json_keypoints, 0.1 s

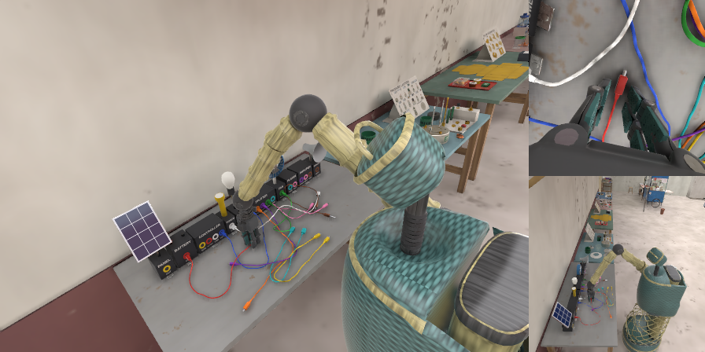R 723 10 24, 0 -1 -100, -98 -18 0, 31. Base. Camera -153 532 976, 68 -51 -52, -66 -74 -14
{"arm": {"points": [723.6, 11.2, 143.8, 748.2, 15.2, 23.7, 698.3, 5.8, 23.9]}, "base": [0.0, 0.0, 0.000]}

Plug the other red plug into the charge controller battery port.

{"arm": {"points": [723.6, 10.7, 139.2, 748.5, 14.7, 19.2, 698.5, 5.3, 19.3]}, "base": [0.2, 0.0, 0.000]}
